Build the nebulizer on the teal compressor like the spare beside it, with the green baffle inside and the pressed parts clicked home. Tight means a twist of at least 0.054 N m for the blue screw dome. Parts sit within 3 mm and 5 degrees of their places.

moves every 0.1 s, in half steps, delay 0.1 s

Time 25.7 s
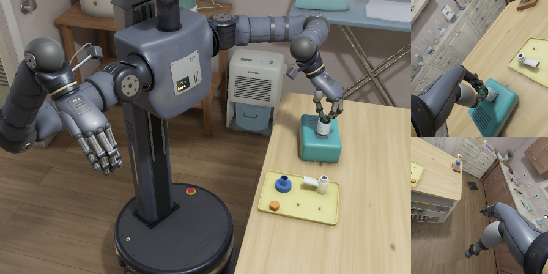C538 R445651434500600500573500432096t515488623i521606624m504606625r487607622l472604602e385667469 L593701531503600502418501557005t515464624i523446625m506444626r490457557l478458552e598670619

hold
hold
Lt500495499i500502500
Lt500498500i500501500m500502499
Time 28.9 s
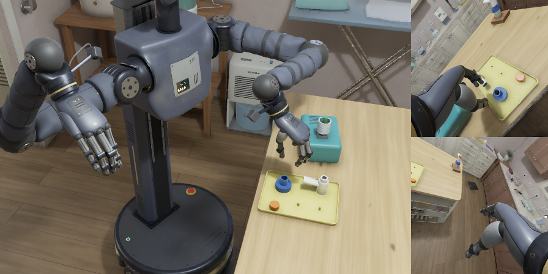C538 R445651434500600500573500432096t515488623i521606624m504606625r487607622l472604602e385667470 L561714494500600501417500555037t515479625i524428625m507427626r490460566l479461559e587674573

L489534486498500501500
L497518495
hold
hold
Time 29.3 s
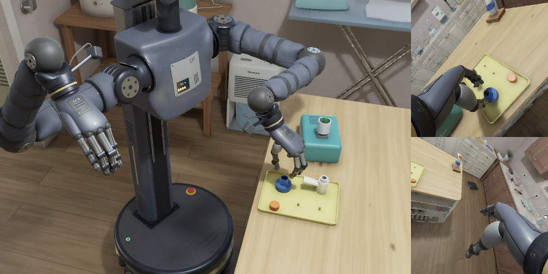C538 R445651434500600500573500432096t515488623i521606624m504606625r487607622l472604602e385667470 L559719492500600500416500555037t515479625i524428625m507427626r490460566l479461559e586676571

L498512501t500496500i500503500m500504500
L496524500t501493499i499502500m500503499
L497532499t500497500i500503500m500503500
L497534499
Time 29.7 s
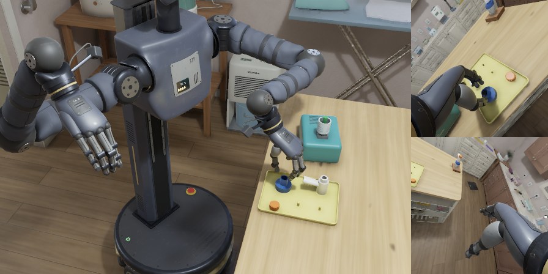C538 R445651434500600500573500432096t515488623i521606624m504606625r487607622l472604602e385667470 L558723492500600500416500555029t515474624i524430625m507430625r490460566l479461559e586679571

L499530498t500501500i500501500
L498522501
L501512502
hold
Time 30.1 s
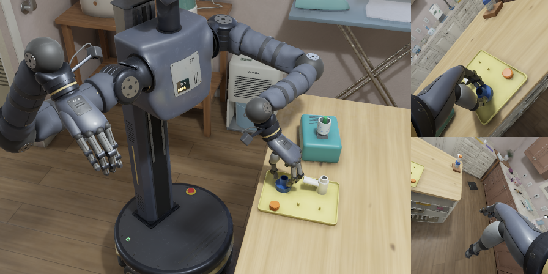C538 R445651434500600500573500432096t515488623i521606624m504606625r487607622l472604602e385667470 L558728492500600500417500555029t515475624i524431625m507431626r490460566l479461559e585682571

L500500500
Lt500496500i500504500m500505500
Lt500495500i500505500m500506500
Lt500495500i500505500m500506500
Lt500495500i500506500m500506500
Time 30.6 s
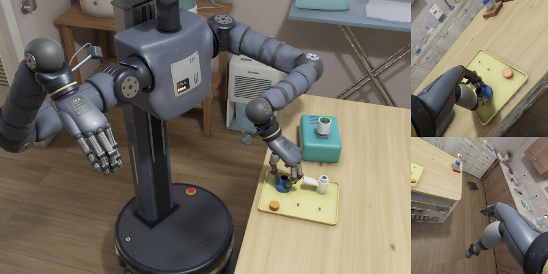C538 R445651434500600500573500432096t515488623i521606624m504606625r487607622l472604602e385667470 L558728492500600500417500555022t515472624i524435626m507435626r490460566l479461559e585682571

Lt500496500
Lt500496499i500502500m500502499
Lt500492497i499502498m499504497r500500498l500500498
Lt501488496i499503498m499506496r500500497
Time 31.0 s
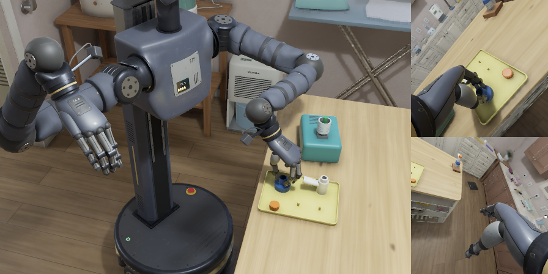C538 R445651434500600500573500432096t515488623i521606624m504606625r487607622l472604602e385667470 L558728492500600500417500555017t515470625i524439626m507437626r490460566l479461559e585682571

Ll501500497
Lt500489497i500504499m500508497r500500497
Lr500500497l501499498
Lt499494499i500502500m500506499l500500498
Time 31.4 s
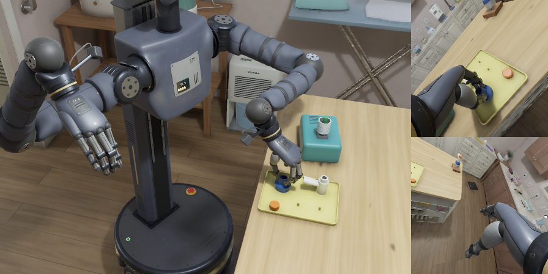C538 R445651434500600500573500432096t515488623i521606624m504606625r487607622l472604602e385667470 L558728492500600500417500555015t516468624i523440624m506437625r490460562l479461556e585682571

Lm500506498r500500497l500500498
L500496500t499493498l500500498
L500482500r500499497l500499498
L502462503500498500500
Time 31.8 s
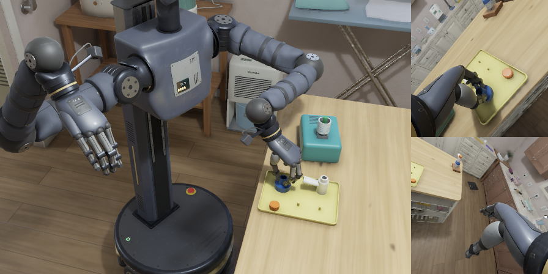C538 R445651434500600500573500432096t515488623i521606624m504606625r487607622l472604602e385667470 L558728492500600500416500555015t516469624i524440625m506437625r490460559l479460554e585681571

L511442514500490500500l500499498e509464506
L525430527500482500500r499499498e511454514
L537428543500472500500e517436522
L546436553500466500500e518410536
